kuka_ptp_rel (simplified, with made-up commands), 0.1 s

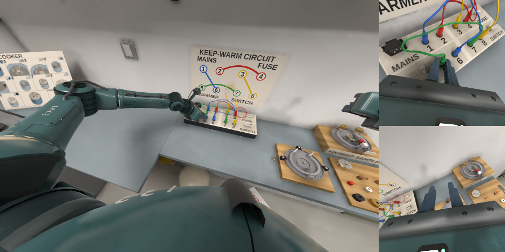R joints 127 72 -122 126 -132 68 -101, 514 -343 1175, 78 -21 -59, -26 -97 -1, 30. L joints 77 40 -100 89 70 -25 13, 597 101 960, 52 -52 -68, -71 -71 0, 13. Torso joints 481. Base. Head 18 47. Camera 106 25 1408, 65 21 -73, 31 -95 0

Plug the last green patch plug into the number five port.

R: PTP_REL {A1 -0.05, A2 -0.06, A3 -0.02, A4 -0.10, A5 0.00, A6 -0.06, A7 0.01}
L: PTP_REL {A1 -0.14, A2 -0.06, A3 0.02, A4 -0.11, A5 -0.24, A6 0.15, A7 0.10}
L: GRIP(29.5)
